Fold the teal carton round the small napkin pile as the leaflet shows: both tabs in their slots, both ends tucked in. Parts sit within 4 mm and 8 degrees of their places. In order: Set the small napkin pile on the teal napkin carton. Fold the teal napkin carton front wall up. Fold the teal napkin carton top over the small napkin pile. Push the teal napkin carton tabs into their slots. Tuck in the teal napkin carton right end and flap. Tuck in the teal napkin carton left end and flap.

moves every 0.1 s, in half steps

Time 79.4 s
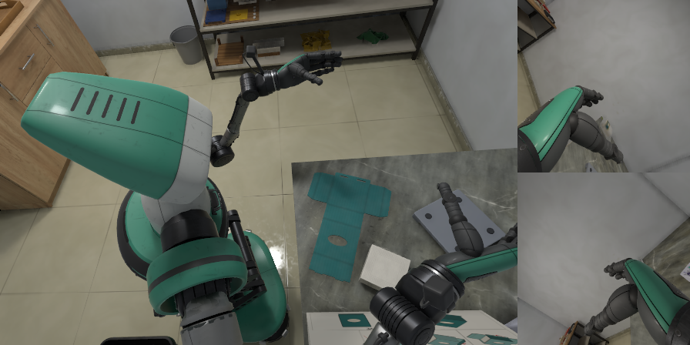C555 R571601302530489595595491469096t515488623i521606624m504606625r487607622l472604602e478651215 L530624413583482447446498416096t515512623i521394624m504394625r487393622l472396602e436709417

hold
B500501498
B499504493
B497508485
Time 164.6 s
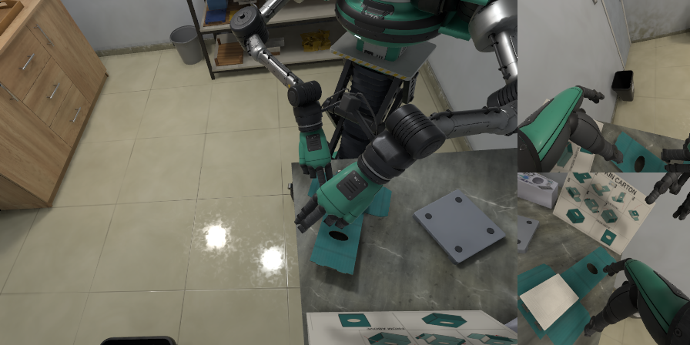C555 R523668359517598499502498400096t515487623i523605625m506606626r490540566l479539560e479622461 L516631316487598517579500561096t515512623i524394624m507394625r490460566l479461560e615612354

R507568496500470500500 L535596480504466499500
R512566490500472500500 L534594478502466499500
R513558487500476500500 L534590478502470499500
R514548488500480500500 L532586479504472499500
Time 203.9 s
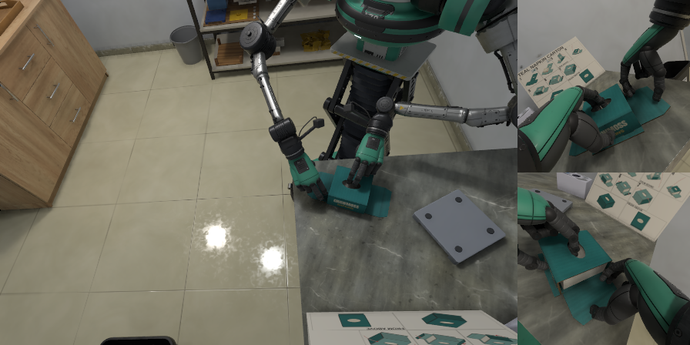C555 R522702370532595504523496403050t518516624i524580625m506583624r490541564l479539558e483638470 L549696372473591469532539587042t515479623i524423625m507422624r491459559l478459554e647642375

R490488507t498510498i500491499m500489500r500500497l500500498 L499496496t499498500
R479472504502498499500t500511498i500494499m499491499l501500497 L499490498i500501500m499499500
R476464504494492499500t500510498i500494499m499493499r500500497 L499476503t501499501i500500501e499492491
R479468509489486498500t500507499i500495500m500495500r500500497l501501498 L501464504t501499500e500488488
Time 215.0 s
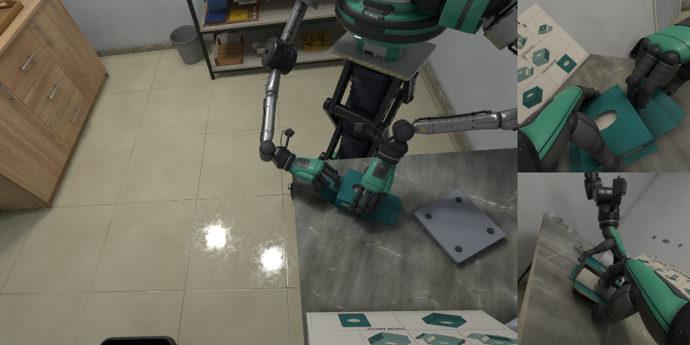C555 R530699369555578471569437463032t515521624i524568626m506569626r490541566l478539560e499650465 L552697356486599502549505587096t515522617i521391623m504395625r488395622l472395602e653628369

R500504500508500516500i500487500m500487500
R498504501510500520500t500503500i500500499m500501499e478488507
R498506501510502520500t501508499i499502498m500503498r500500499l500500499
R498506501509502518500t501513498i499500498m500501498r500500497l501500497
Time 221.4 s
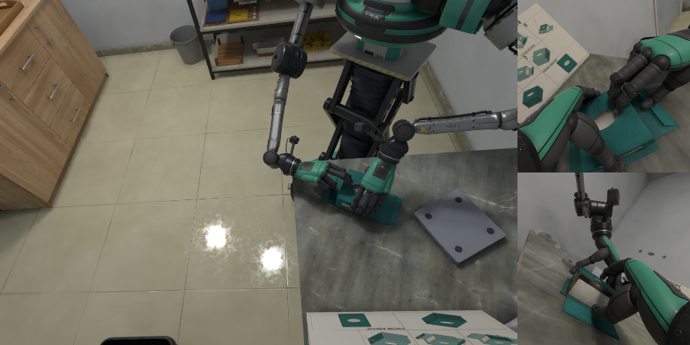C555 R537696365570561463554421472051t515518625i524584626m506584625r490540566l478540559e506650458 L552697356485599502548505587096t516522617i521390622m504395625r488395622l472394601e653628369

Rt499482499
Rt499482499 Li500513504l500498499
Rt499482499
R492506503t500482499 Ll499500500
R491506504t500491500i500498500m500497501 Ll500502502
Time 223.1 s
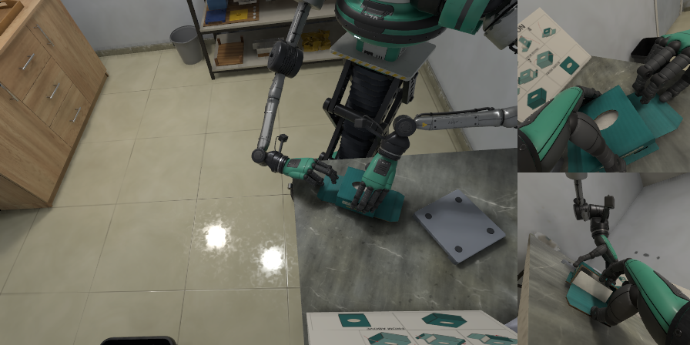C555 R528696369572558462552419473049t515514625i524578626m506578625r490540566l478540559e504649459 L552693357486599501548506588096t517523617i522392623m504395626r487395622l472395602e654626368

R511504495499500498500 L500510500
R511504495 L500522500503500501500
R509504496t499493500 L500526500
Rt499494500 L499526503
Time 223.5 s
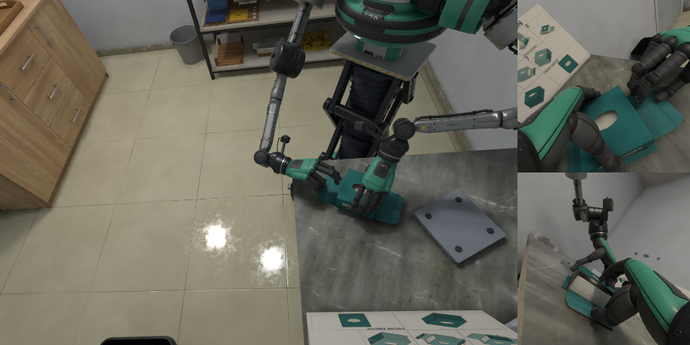C555 R530696368572558462551418473050t514514624i524578626m506578625r490540566l478540559e505649457 L552696356485599502548506588096t515522617i521392623m504395626r487395622l472395602e653627369

L499518503
Rt500495501
Li500512504r501503501l499501501
Rt501496501
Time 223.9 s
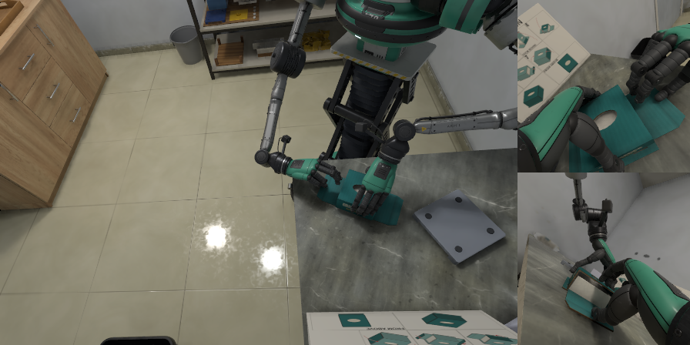C555 R531696368572558462551418474049t513514625i524578626m506578625r490540566l478540559e505649457 L552697356485599502548506588096t514522617i521391623m504395626r487395622l472395602e654628369

Rt501496500
hold
Rt502492500i500503500m500504500
R496502501501500502500t502488499i500506500m500506500
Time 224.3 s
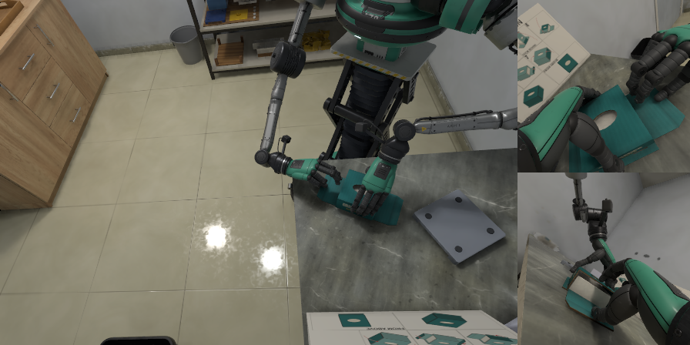C555 R531696368572558462551418474049t514515625i524579626m506578625r490540566l478540559e505649457 L552697356485599502548506588096t514522617i521390622m504395626r487395622l471395602e654628369

R494498502502500503500t502488499
R491496504503500505500t502488499m500503500
R492496505504500507500t501489500
R489494505
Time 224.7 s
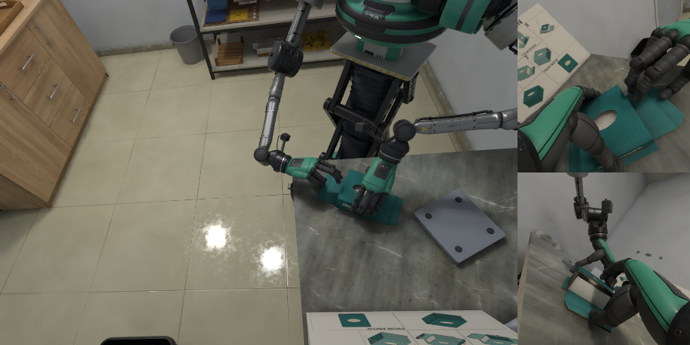C555 R530695369571561463554420472060t516509624i524584626m506584625r490540566l478540559e503650461 L552697356485599502548506588096t514522617i521390622m504395626r487395622l471395602e654628369

R487492506
R486490504 Lt501495501l499501500
R489490505t499502500
R492494503t499507500 Ll499500500
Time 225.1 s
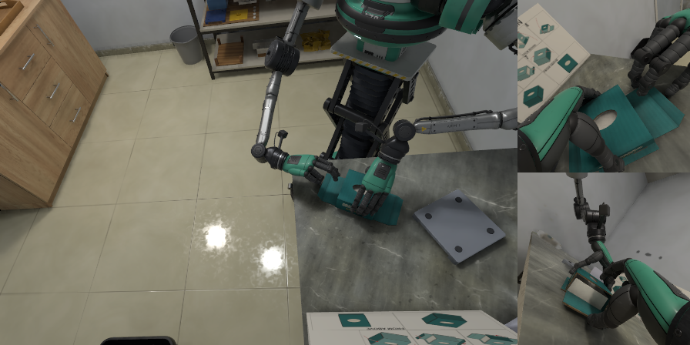C555 R527693370570562464555421472067t516502624i524584626m506584625r490540566l478540559e501651464 L552697356485599502548506588096t516520618i521390622m504395625r487395622l471395602e654628369

Rt499507500 Ll499498499
Rt500505500
Lt498497501l501500500
hold
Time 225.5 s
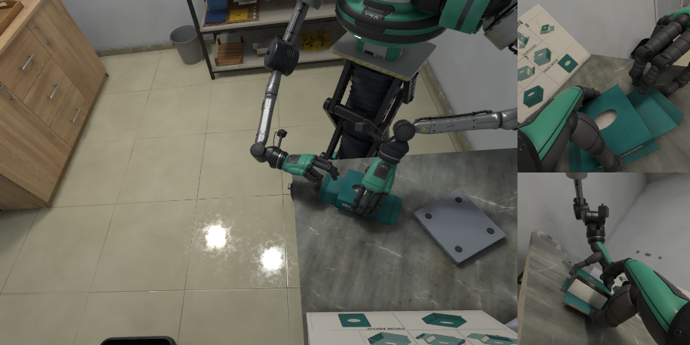C555 R527693370570562464555421472060t515509624i524584626m506584625r490540566l478540559e500651464 L552697356484599501548506588096t516520618i521390622m504394625r487395622l470393601e654628369

hold
R496508498
R497514495
R500512493
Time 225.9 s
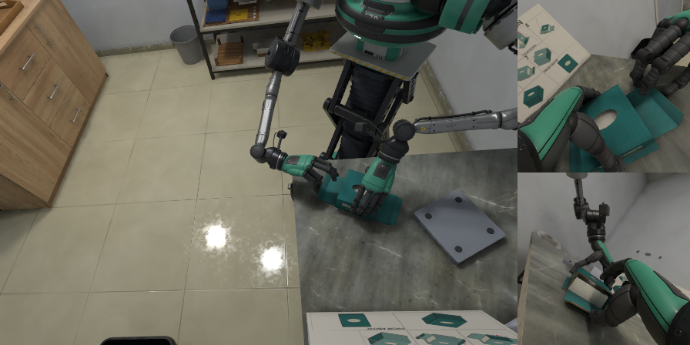C555 R527694370570562464555421472060t515509624i524584626m506584625r490540566l478540559e501650462 L552697356484599501548506588096t516521618i521390622m504394625r487395622l472394601e653628369

R505502492
R509494492
R510490493
R510490493t499501500
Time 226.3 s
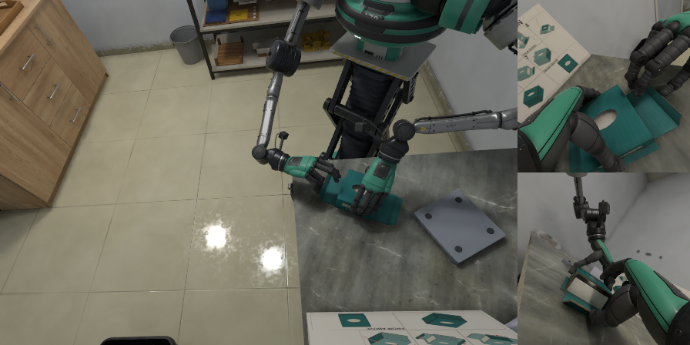C555 R529693369570562464555421472060t515509624i524584626m506584625r490540566l478540559e502650462 L552697356484599501548506588096t516520618i521390622m504394625r487395622l472394601e653628369

R512492492
R513494491e498496497
R513494491t500502500e499496496
R513498491t500502500e504498495
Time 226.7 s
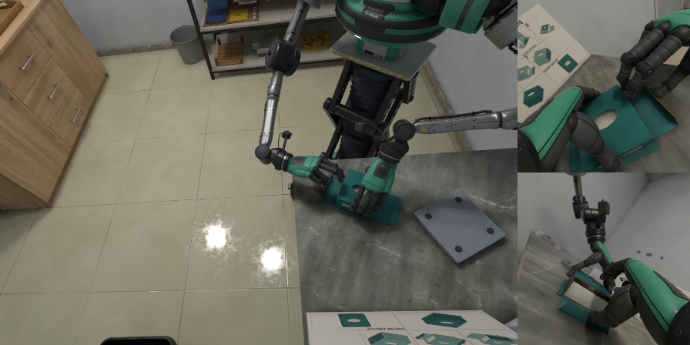C555 R531692368570562464555422472061t515509624i524584626m506584625r490540566l478540559e501650462 L552697356484599501548506588096t516520618i521390622m504394625r487395622l472394601e653628369

R513502491e507502493
R513504491
R513508491t500503500
R513510491
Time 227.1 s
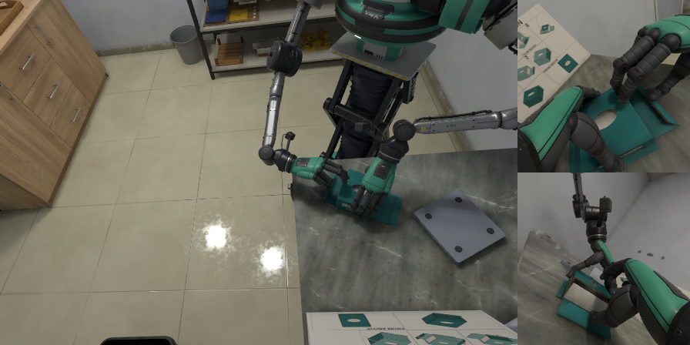C555 R534692366569562464555422472061t515508624i524584626m506584625r490540566l478540559e503650461 L552697356485599501548506588096t516520618i521390622m504394625r487395622l472394601e653628369

R512512492
R510514493
R505516497
R501516497
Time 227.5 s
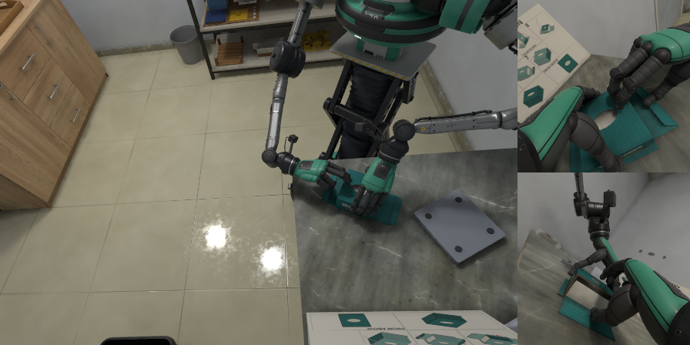C555 R536695365570562464555421472056t515514624i524584626m506584625r490540566l478540559e505650458 L552697356484599501548506588096t516520618i521390622m504394625r487395622l472394601e653628369

R497516499
Rt499496501
Rt499494501
Rt499492501
Rt499491500
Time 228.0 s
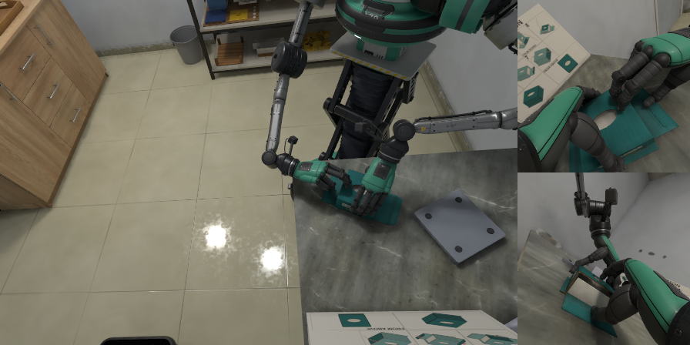C555 R536696365570562464555421472053t516516625i524584626m506584625r490540566l478540559e506649457 L552697356484599501548506588096t516520618i521390622m504394625r487395622l472394601e653628369

Rt499498500i500498500m500497500
R492500503t499500500i500496500m500495500
R484492508i500495500m500495500
R479492511t500499500i500499500m500499500
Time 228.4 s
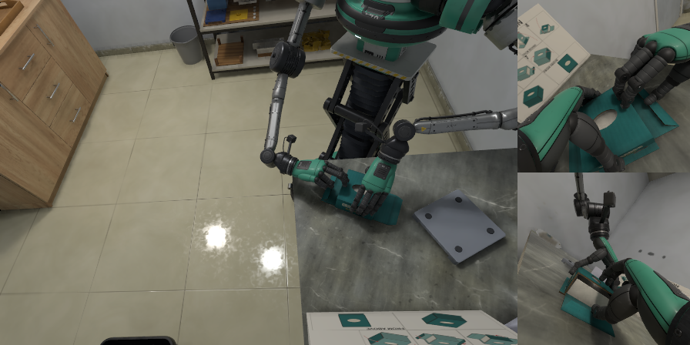C555 R535695366570562464555421472047t515518625i524580626m506579625r490540566l478540559e505650459 L552697356484599501548506588096t516521618i521390622m504394625r488395622l472394601e653628369

R477498513501500497500t500497500i500497500m500498500
R476502511t500495500i500498500 L499506503
R477502508498500497500 L498500501
R481504508 L498490501
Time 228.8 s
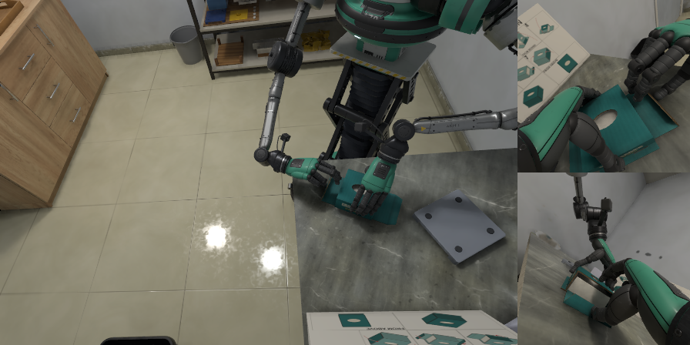C555 R530695368571561463554420472048t515515624i524578626m506578625r490540566l478540559e503650460 L552697356485599502548506588096t516521618i521390622m504394626r488395622l472394601e653628369

R487506506499500498500t501500500 L500482500
R492508505499500498500t500501500 L500480500t497496501i500514504m501504500
R498508504498500497500 L500484500
R503506501 L501490502
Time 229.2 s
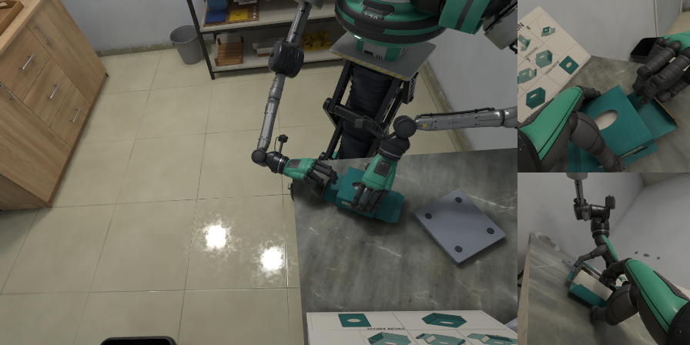C555 R528697369572559462552419473048t515516624i524578626m506578625r490540566l478540559e504649458 L551693357486599503548505588096t516521618i522392623m504395625r488395622l472394601e654626369

R508502495 L500498500
R510502493499500498500 L500510500i499511504e496500498
R511500495 L500520500e494504499
R508500497 L500524500e496508501
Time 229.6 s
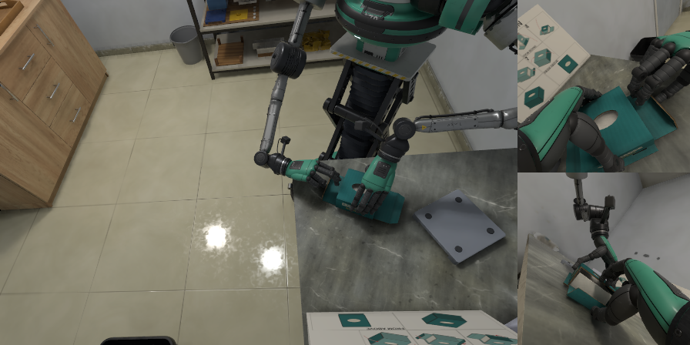C555 R530697368572558462551418474048t515515624i524578626m506578625r490540566l478540559e506648456 L552696356485599502548505588096t514520618i521390623m504395625r488395622l472394601e653626368

L501526502
L501520504
Rt501502500
Rt502503500
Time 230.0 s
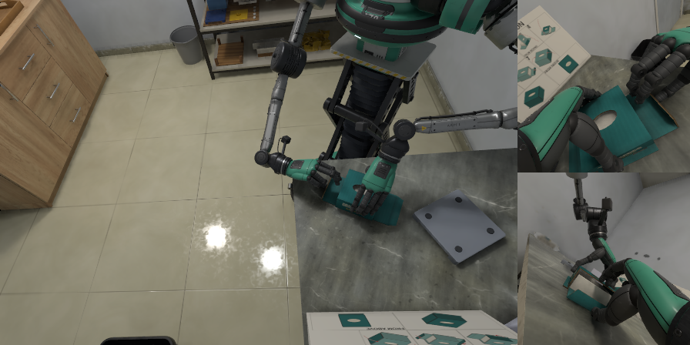C555 R530697368572558462551418474049t514514624i524578626m506578625r490540566l478540559e506648456 L552697356484599500548507588096t514520618i521389622m504394625r488395622l472394601e653627369

hold
R499500498t502503500 Lt501496502i500514505
R496500501t502504500 L498510501
R492502505503500501500t503504500 L498504501
